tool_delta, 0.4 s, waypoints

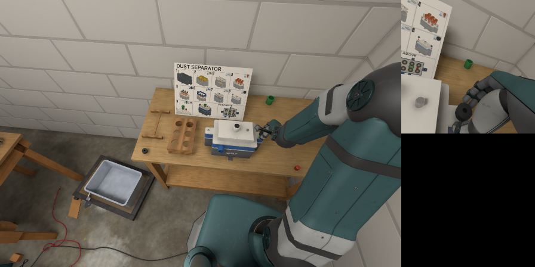R 298 676 418, -22 96 16, 58 0 81, 38, tips 15 20 125, 21 73 126, 4 74 125. Base. Head 21 58. Camera 826, 0 85 53, 100 0 0

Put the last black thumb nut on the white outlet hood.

R507500479500500500515t500492500i500508500m501507500
